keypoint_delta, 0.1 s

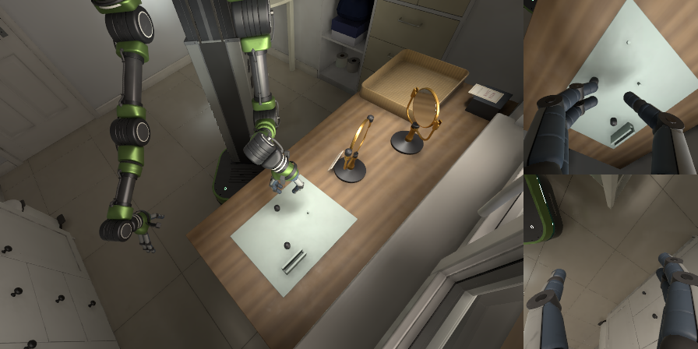R -580 956 369, 0 100 0, -11 0 -99, 126, tips 0 -75 146, 12 74 147, -12 74 147. L -16 810 456, 1 100 -2, 97 -1 -24, 36, tips 0 27 146, 12 -26 147, -12 -26 146. Base. Camera 946, -11 83 54, 99 13 0

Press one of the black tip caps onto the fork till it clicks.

R500500500500500500500500500 L467546485502500502494499506t500500500i500501500m500500500 B500500500
